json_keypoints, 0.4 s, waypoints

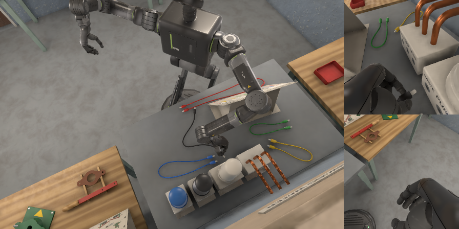R 277 -409 1203, -22 42 -88, 84 -38 -39, 28, tips 15 25 124, 21 69 125, 4 68 125, -12 69 122, -28 71 110. L 414 411 886, 34 27 -90, 81 -57 13, 4, tips 19 -33 124, 16 -59 126, 7 -46 62, -11 -43 56, -22 -42 51. Base. Camera 777 372 2089, -34 -24 -91, -47 88 -6
{"right": {"points": [303.0, -460.0, 1308.1, 256.6, -400.2, 1212.0, 296.8, -418.5, 1193.2], "thumb": [14.6, 25.3, 124.4], "index": [20.8, 68.5, 125.2], "middle": [3.7, 68.0, 125.3], "ring": [-12.5, 69.1, 121.7], "little": [-28.0, 70.9, 109.5]}, "left": {"points": [373.1, 378.0, 994.3, 423.6, 404.0, 887.9, 403.8, 417.8, 884.7], "thumb": [19.3, -32.8, 124.2], "index": [16.3, -58.7, 125.7], "middle": [6.6, -45.7, 62.4], "ring": [-10.5, -42.9, 55.9], "little": [-21.9, -41.5, 50.8]}, "base": [0.0, 0.0, 0.000]}

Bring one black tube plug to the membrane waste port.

{"right": {"points": [303.0, -460.0, 1308.2, 256.5, -400.2, 1212.0, 296.9, -418.5, 1193.2], "thumb": [14.6, 25.4, 124.4], "index": [20.8, 68.9, 125.2], "middle": [3.7, 68.0, 125.4], "ring": [-12.4, 69.2, 121.6], "little": [-28.0, 71.1, 109.5]}, "left": {"points": [372.1, 379.4, 993.8, 420.9, 406.6, 887.2, 404.6, 417.9, 884.5], "thumb": [19.9, -51.4, 117.4], "index": [19.7, -38.5, 117.4], "middle": [6.5, -45.7, 62.5], "ring": [-10.3, -43.7, 55.2], "little": [-21.4, -41.5, 50.9]}}
